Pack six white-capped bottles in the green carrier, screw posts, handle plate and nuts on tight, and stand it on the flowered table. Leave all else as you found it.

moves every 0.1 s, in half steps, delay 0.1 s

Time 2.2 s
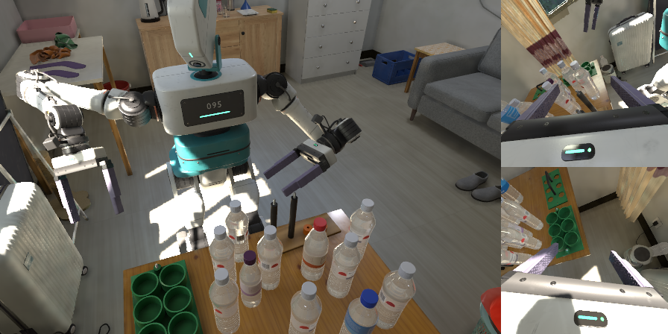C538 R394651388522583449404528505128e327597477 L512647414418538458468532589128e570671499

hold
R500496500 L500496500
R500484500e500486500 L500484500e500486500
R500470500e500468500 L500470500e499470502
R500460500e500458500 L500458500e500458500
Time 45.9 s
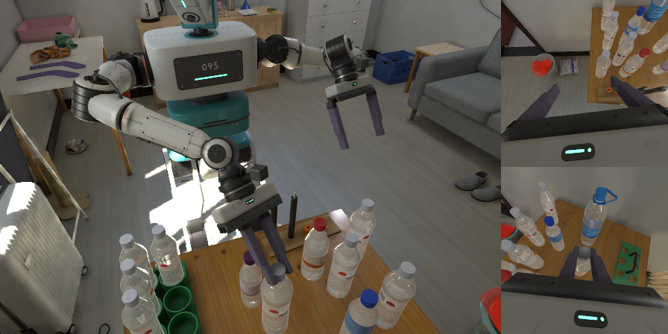C538 R505636334540572443418500442029e407569400 L577625433528582450413500451128e591602527

R395498524502516501500e413478506
R395498528502516501500e415482512
R396500534500516500500e415488516
R397498536500514500500e417492520
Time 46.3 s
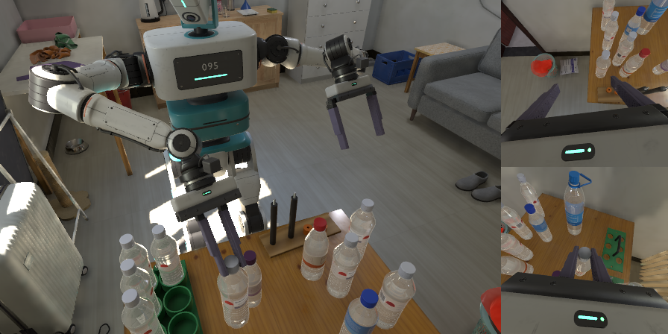C538 R484636338534572440413500451029e393566401 L577625433528582450413500451128e591602527

R399498537500514500500e417494524
R398500539500514500500e419498530
R400502540502512501500
R414506534501510503500
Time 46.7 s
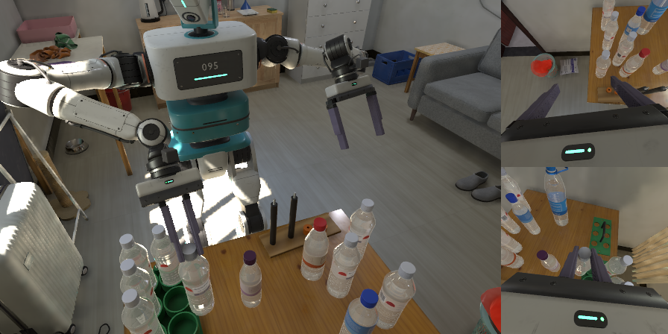C538 R459636347527572436408500462029e369566408 L577625433528582450413500451128e591602527

R437514526499508502500
R463514514
R484508505
hold
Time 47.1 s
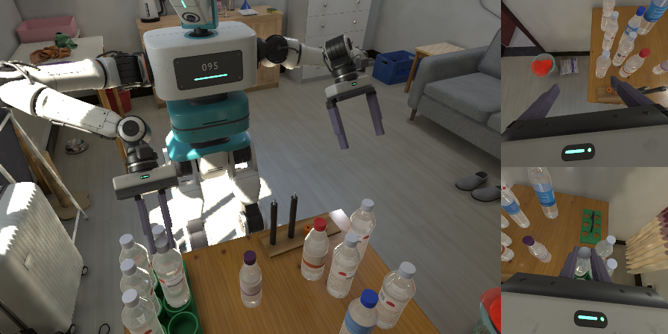C538 R448639352524572435406500466029e361568412 L577625433528582450413500451128e591602527

hold
hold
R499508502
R500520504
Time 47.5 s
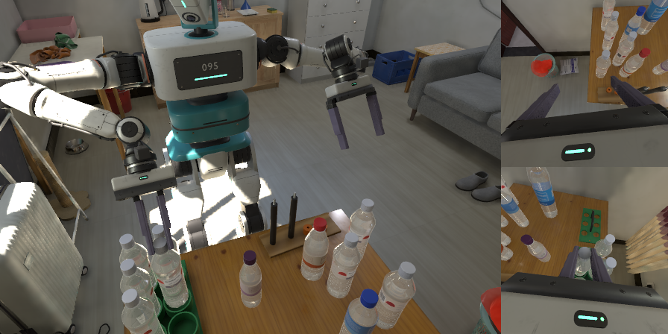C538 R447640352524572435406500466029e362569412 L577625433528582450413500451128e591602527

R501526503
R499522502
R499512502
hold
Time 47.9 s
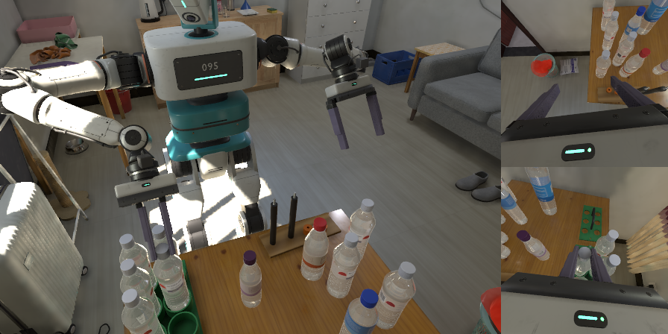C538 R447645352524572435406500466029e362571411 L577625433528582450413500451128e591602527

hold
hold
R500514500e504500497
R500530500e505510494
R499524502e505510496
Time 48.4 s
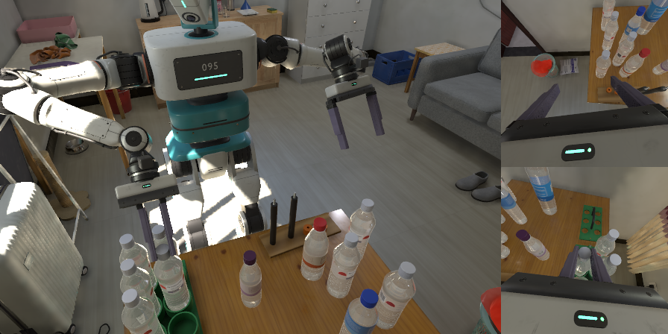C538 R447646352524572435406500466029e363571410 L577625433528582450413500451128e591602527

hold
hold
R500500500
R500502500500500500527
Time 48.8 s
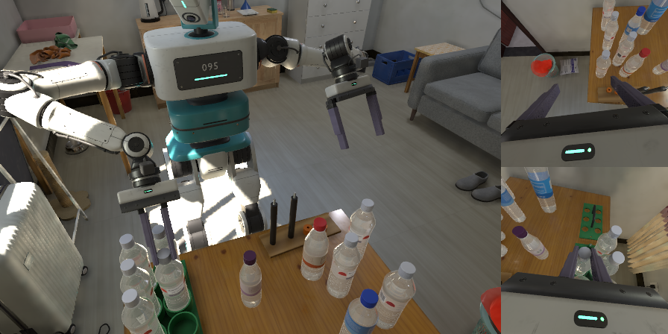C538 R447649352524572435406500466029e363573410 L577625433528582450413500451128e591602527

hold
hold
hold
hold
hold
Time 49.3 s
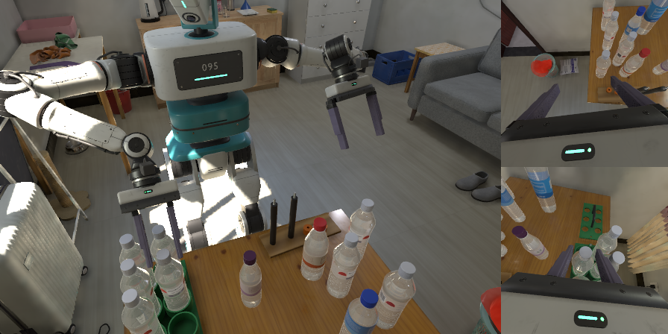C538 R447650352524572435406500466056e363573410 L577625433528582450413500451128e591602527

R498496504
R492478519
R489458533500498500500
R495452531500496500500
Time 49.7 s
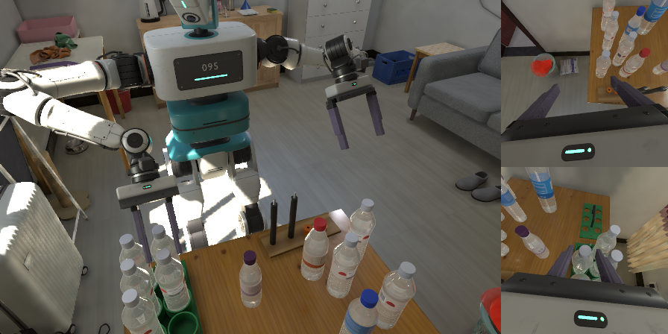C538 R446645356524572435406500465056e360571412 L577625433528582450413500451128e591602527

R509458521501492498500
R541474512500488500500e520478492
R574488510500486500500e553476472
R597496508500482500500e571482463
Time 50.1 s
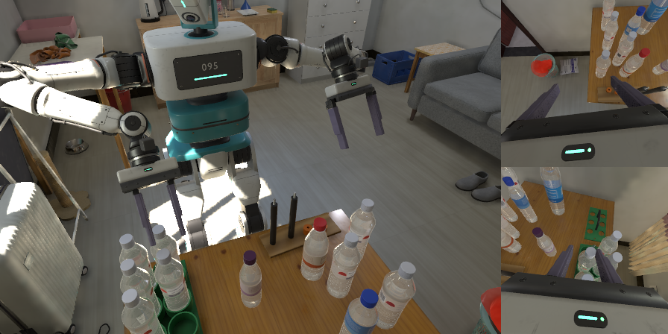C538 R452639360529572436409500459056e360568413 L577625433528582450413500451128e591602527

R608500509500478500500e575490465
R613500509500474500500e578494468
R614500510501474498500e575496474
R613498512499472497500e576494479
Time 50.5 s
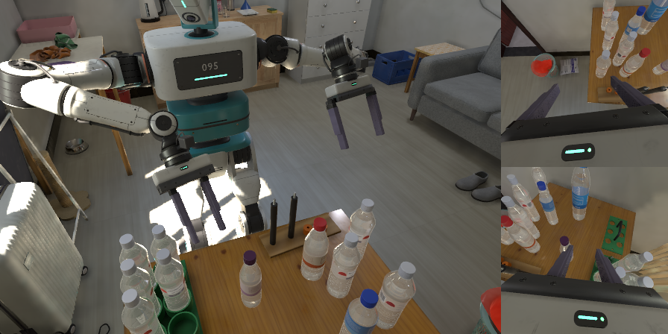C538 R479639362540572443419500442056e381565404 L577625433528582450413500451128e591602527

R612500511498472499500
R612498511498472499500
R612500511499470497500e575506490
R612498511499472497500e577504495
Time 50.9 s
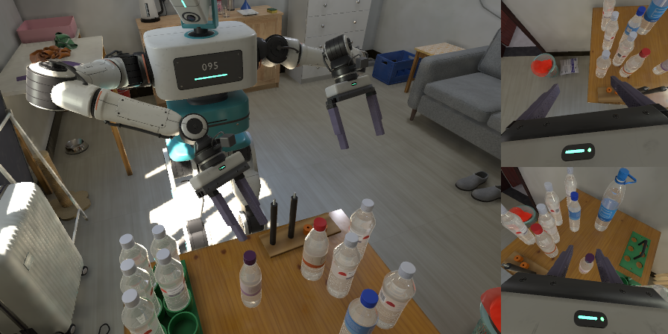C538 R504639365552571453433500426056e398565401 L577625433528582450413500451128e591602527

R612498511498472499500e580508499
R612500511500474500500e582512503
R610500510501476498500e585518506
R610500510499478497500
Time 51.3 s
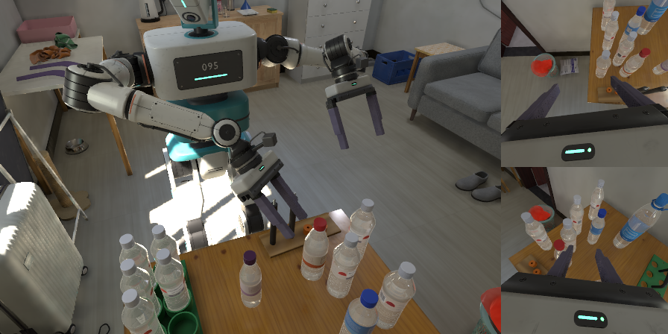C538 R529639367560571464449500414056e417568401 L577625433528582450413500451128e591602527

R605502507498480499500
R586514500498486499500
R564522495498490499500
R533516493
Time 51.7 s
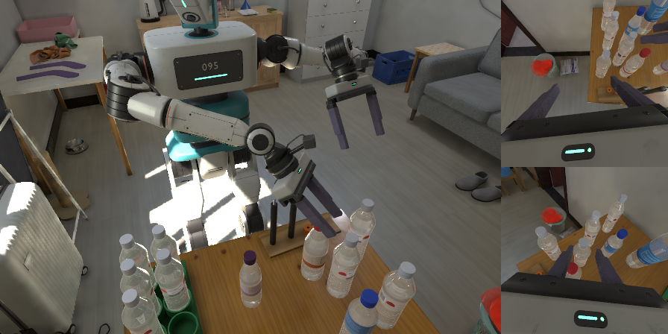C538 R548641368564571471459500409056e433577405 L577625433528582450413500451128e591602527

hold
hold
hold
hold
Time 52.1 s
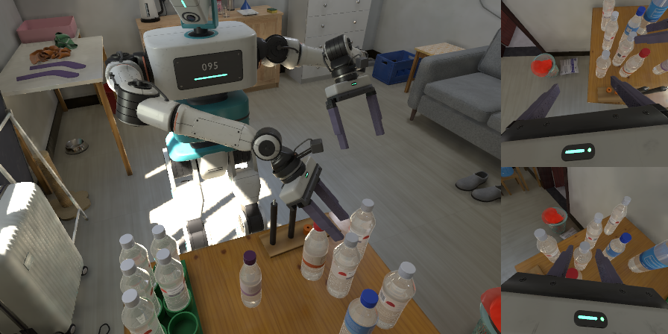C538 R549642368565571471460500408056e435578405 L577625433528582450413500451128e591602527

hold
R513516493
R524530488
R530534486
R530530486501500498500
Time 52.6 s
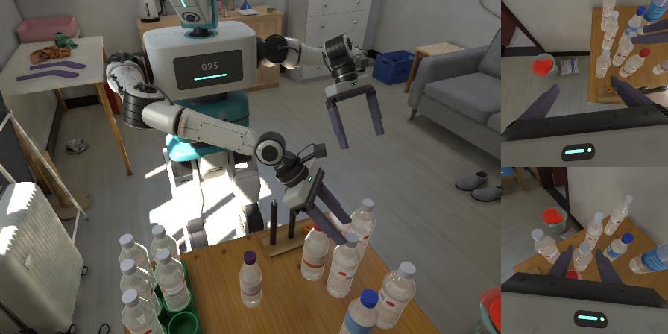C538 R552645367565571471460500408056e438582406 L577625433528582450413500451128e591602527

R523526490
R518520491
hold
R503502499
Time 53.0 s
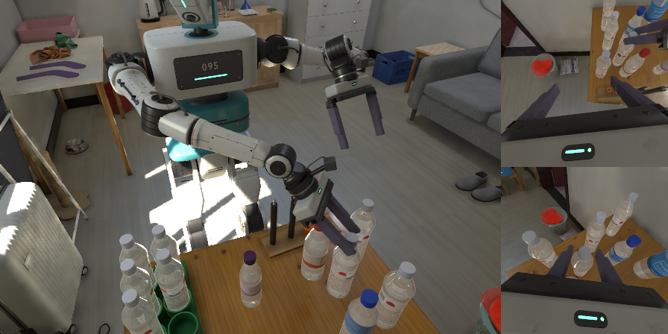C538 R557651364565571472460501408056e445589410 L577625433528582450413500451128e591602527

hold
hold
R500500500500500500460
R500500500500500500460
R500500500500500500460
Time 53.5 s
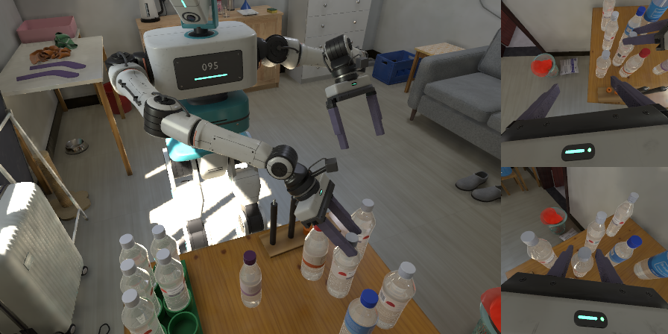C538 R558651364565571472460500408056e445589411 L577625433528582450413500451128e591602527

hold
R500500500500500500460
R500500500500500500490
R500496500500500500490
R498474499500500500490
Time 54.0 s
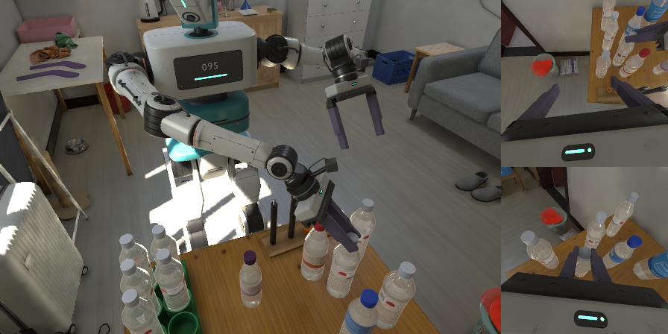C538 R558651364565571472460500408029e445589411 L577625433528582450413500451128e591602527

R493450492500502500500
R475432475498508499500
R452434459498512499500
R430452443500516500500
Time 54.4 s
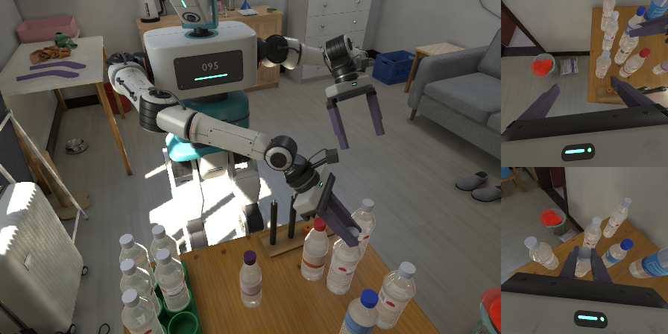C538 R555643362564571470457500410029e443584409 L577625433528582450413500451128e591602527

R419472435500520500500
R414488432500522500500
R410492435500522500500
R404496445500524500500e438468485
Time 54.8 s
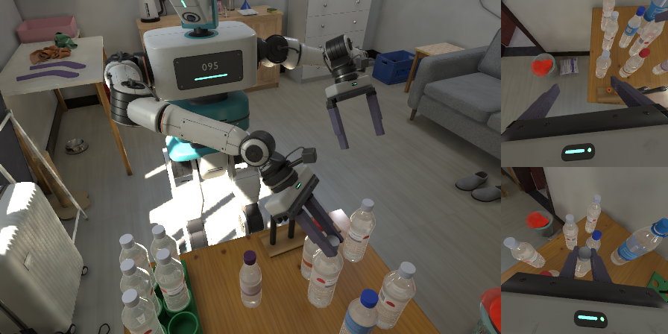C538 R536636346558571460443500418029e427576402 L577625433528582450413500451128e591602527

R399496456500526500500
R395496467500528500500
R392498473500528500500
R390498481500526500500
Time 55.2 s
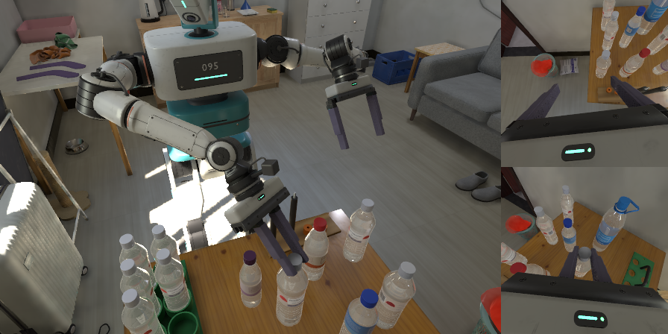C538 R514636337549570449428500431029e412568400 L577625433528582450413500451128e591602527

R389498487500526500500
R388496493500526500500e431472507
R388498498501526503500
R389498500501526503500
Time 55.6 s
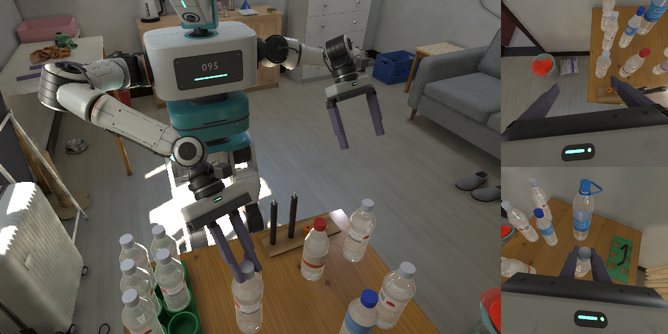C538 R492636334540570441417500444029e399564401 L577625433528582450413500451128e591602527

R390500503500524500500
R390500503500520500500e425498517
R395504501500518500500e427508518
R418508502500512500500e438524515
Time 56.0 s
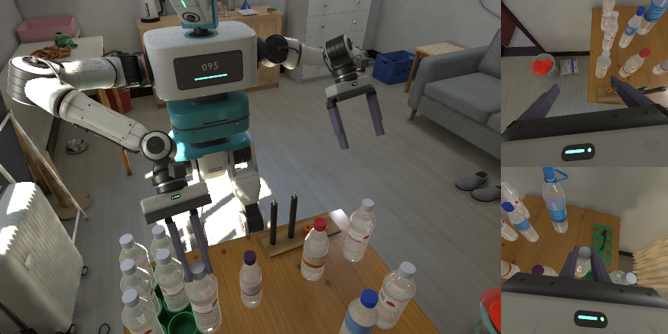C538 R465637334528570435408500461029e378564405 L577625433528582450413500451128e591602527

R443514502502508501500
R472508501
hold
hold
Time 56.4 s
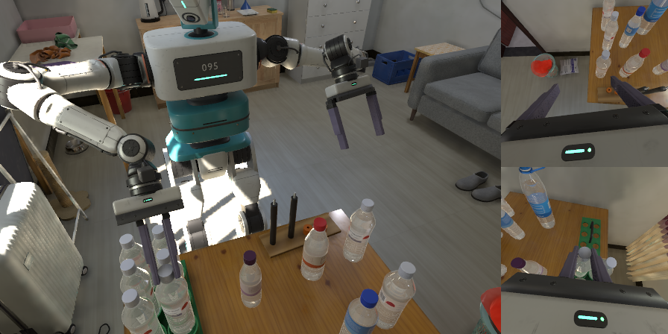C538 R454639334524571434406500466029e372567406 L577625433528582450413500451128e591602527

R500498500
hold
R499498497
R500502496
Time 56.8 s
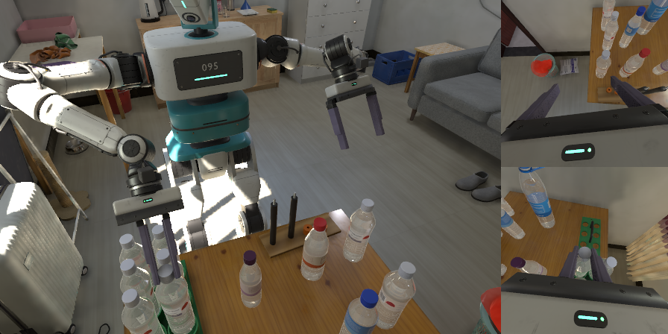C538 R454639334524571434406500466029e372567406 L577625433528582450413500451128e591602527

R501510498
R502518501498500499500
R500522500
R499520502
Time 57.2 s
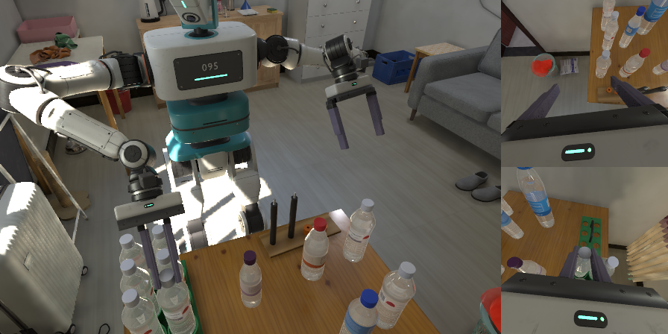C538 R455643334524570433406500466029e373569405 L577625433528582450413500451128e591602527

R499512502
hold
hold
hold
hold
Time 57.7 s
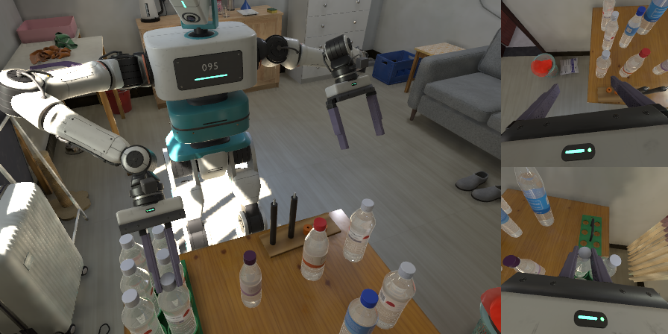C538 R454645334524571433406500466029e373570405 L577625433528582450413500451128e591602527

R500514500
R500530500
R499524502
hold
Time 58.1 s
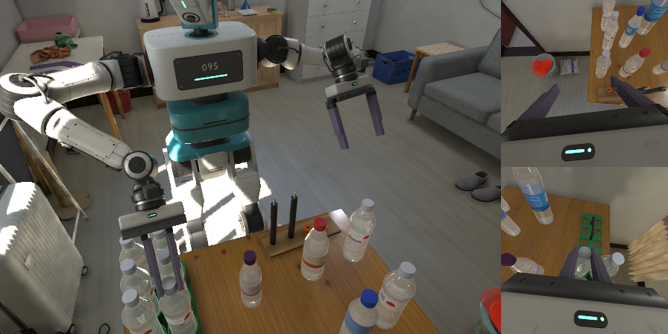C538 R454650334524570433406500466029e374573404 L577625433528582450413500451128e591602527

hold
hold
R500500500500500500516
hold
hold
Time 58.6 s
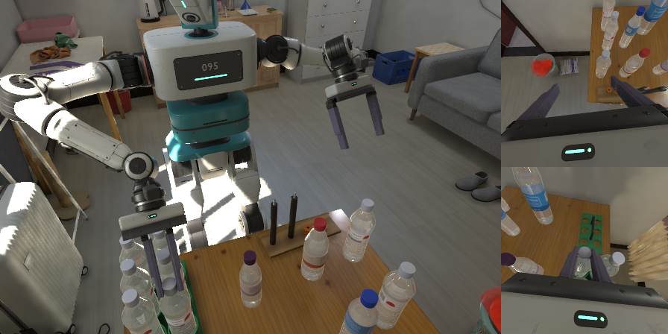C538 R454650334524570433406500466039e374573404 L577625433528582450413500451128e591602527

hold
R500498504
R498482521501498503500
R499462545503494504500e481468515
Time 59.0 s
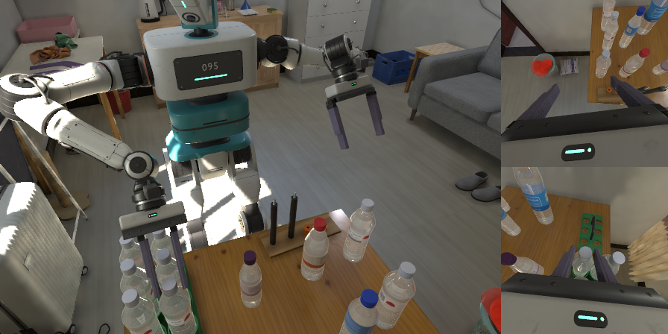C538 R454649335524570433406500466045e374573404 L577625433528582450413500451128e591602527

R509450568508480511500
R525446585512466520500
R538450592517454527500
R544456593520446531500
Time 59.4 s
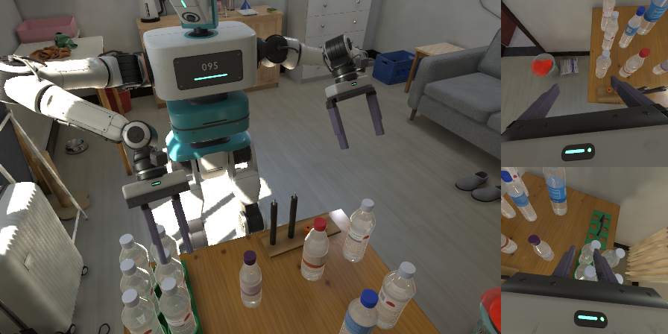C538 R458638350528577443414493449045e370564408 L577625433528582450413500451128e591602527

R547466595521444534500
R548478598521444534500
R550494599521442534500e559472490
R546508597522442532500e570482487
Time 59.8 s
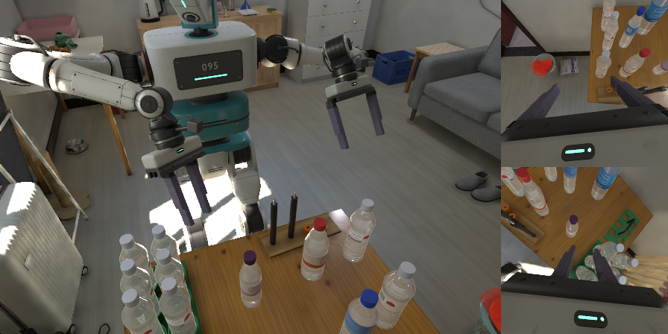C538 R468631371526591467446485417045e377554409 L577625433528582450413500451128e591602527

R546520597522444532500
R544528597520444531500
R543536595518448530500
R542540592516454526500
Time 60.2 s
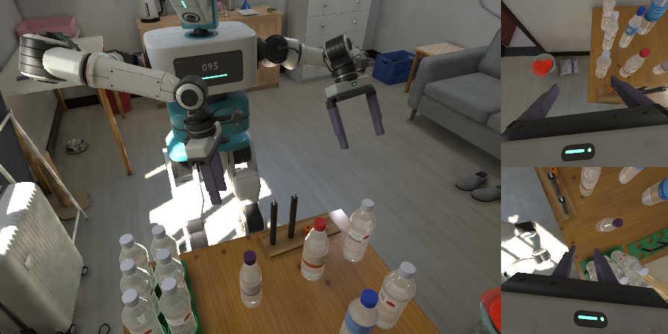C538 R479637395509599492494492400045e399553405 L577625433528582450413500451128e591602527

R537538576513466518500
R528532558508480511500
R515518531504490505500
hold
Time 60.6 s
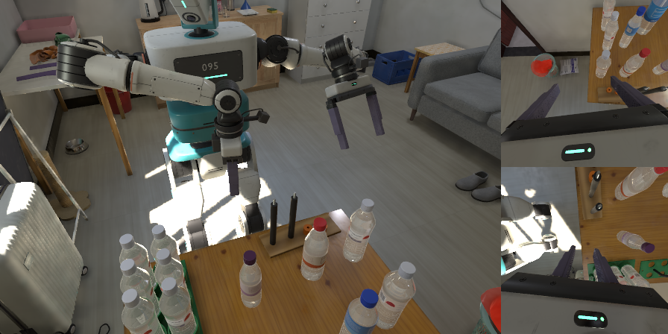C538 R485644408500600499512499401045e412556404 L577625433528582450413500451128e591602527

hold
hold
R500500500 B501500501
B505500511
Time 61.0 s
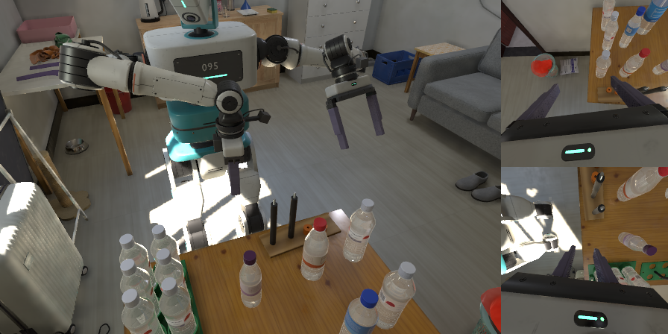C538 R485644408500600499513500401045e413556404 L577625433528582450413500451128e591602527

B514500528
R503500499 B522501545
L503502499 B527501554
B526501553
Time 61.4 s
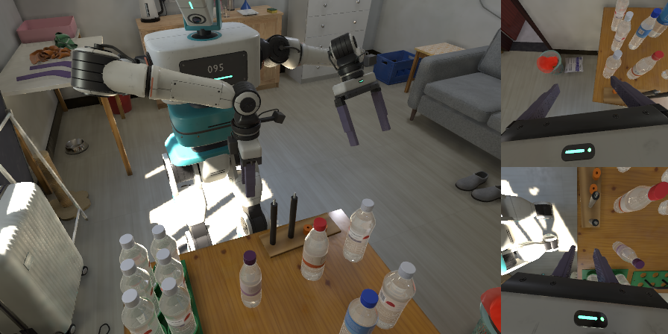C538 R497644405500600499522499403045e422556396 L586625439533582453418500443128e591602532

B521501543
B513501526
hold
L498498499
